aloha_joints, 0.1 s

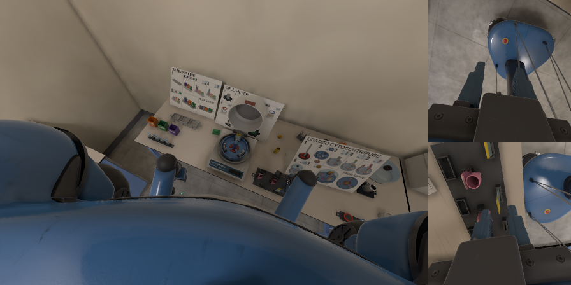R joints 28 -13 108 0 -95 73, 322 -343 118, 0 0 -100, -98 19 0, 26. L joints 3 -31 139 0 -108 1, 236 223 221, 0 0 -100, 6 -100 0, 44. Torso joints 828. Base. Camera 94 13 954, 46 10 -88, 20 -98 0
[0.048, -0.547, 2.428, 0.001, -1.885, 0.012, 0.47, 0.484, -0.229, 1.889, -0.002, -1.662, 1.277, 0.28, 0.828, 0.000, 0.000, 0.000]

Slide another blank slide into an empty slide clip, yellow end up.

[0.048, -0.546, 2.428, 0.000, -1.886, 0.012, 0.47, 0.483, -0.228, 1.879, -0.003, -1.653, 1.279, 0.28, 0.828, 0.000, 0.000, 0.000]
